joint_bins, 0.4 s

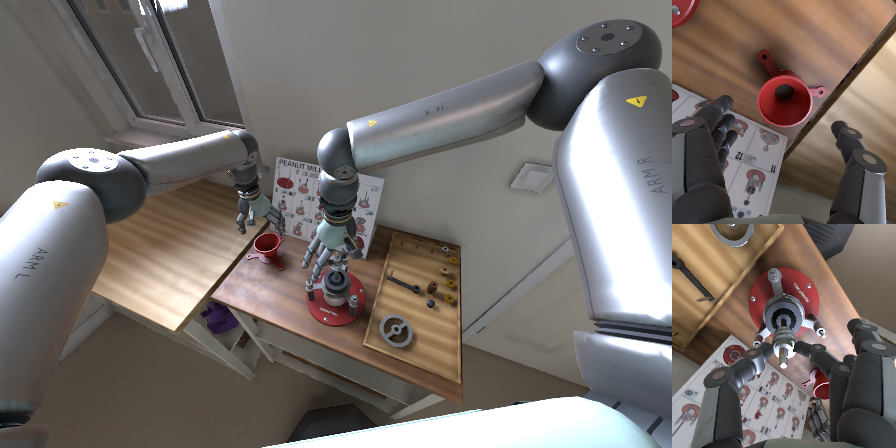R joints 119 17 -118 109 -63 19 66, 483 -57 220, 1 1 -100, -40 91 0, 23, tips 0 -22 145, 23 77 145, 0 19 146, -23 80 144. L joints 99 11 -122 51 -70 25 40, 687 169 144, 1 0 -100, 4 100 0, 113, tips 0 66 145, 23 -65 147, 0 -65 147, -23 -65 147. Torso joints 830. Base. Camera 138 -10 698, 70 -9 -71, -13 -99 0

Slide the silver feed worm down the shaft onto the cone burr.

109 125 120 124 135 109 127 18 128 128 128 128 128 128 128 128 128 128 128 128 128 128 128 128 128 128 128 231 128 128 128 128 128 128 128 128 128 128 128 128 128 128 128 128
